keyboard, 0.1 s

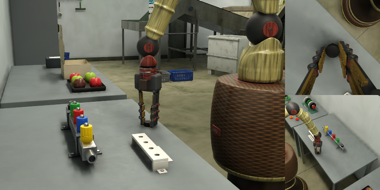R 23 400 1254, 1 100 0, 89 -1 -46, 32. Camera 1242, 0 23 97, 100 0 0

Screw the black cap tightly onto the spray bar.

> a1 r8 s1 q1 x9
